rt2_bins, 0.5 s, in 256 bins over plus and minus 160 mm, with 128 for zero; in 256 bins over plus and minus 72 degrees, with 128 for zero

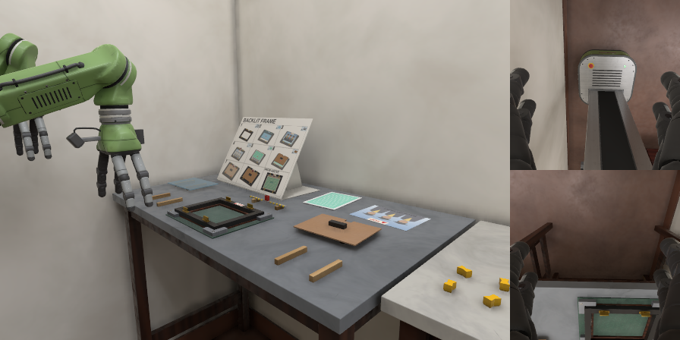R 457 -264 988, 0 0 -100, 0 100 0, 126, tips 18 -74 147, 18 74 147, -18 74 147, -18 -74 147. L 373 104 1057, 0 0 -100, 0 -100 0, 126, tips 18 74 147, 18 -74 147, -18 -74 147, -18 74 147. Base. Camera 196 -936 1167, 68 71 -19, 72 -69 -2

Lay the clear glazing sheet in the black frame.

0 128 128 128 128 128 128 0 128 128 128 128 128 128 128 128 128 128 128 128 128 128 128 128 128 128 0 128 128 128 128 128 128 128 128 128 128 128 128 174 105 129
